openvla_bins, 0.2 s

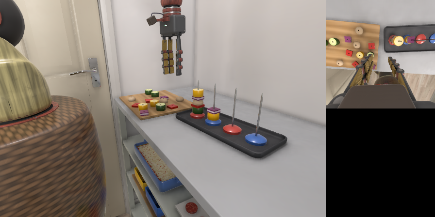R 39 -148 695, 5 94 33, 54 25 -80, 50. Camera 279, -3 -94 -33

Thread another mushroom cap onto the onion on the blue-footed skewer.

101 132 155 128 128 128 96
